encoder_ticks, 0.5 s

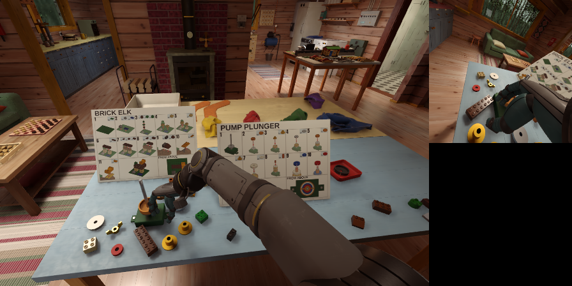R joints 8 -6 32 113 45 53 -47, 349 266 910, -25 19 -95, 57 82 1, 34, tips 13 16 104, 20 63 105, 5 63 105. Torso joints 365. Base. Head -5 34. Camera 27 151 1356, 83 -7 -56, -9 -100 0
2142,1980,2413,3339,2564,2653,1516,34,13,16,104,20,63,105,5,63,105,365,0,0,2048,1992,2435

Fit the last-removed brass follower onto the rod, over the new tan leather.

2126,2040,2408,3436,2621,2556,1369,35,13,16,104,20,63,105,5,63,105,365,0,0,2048,1993,2435
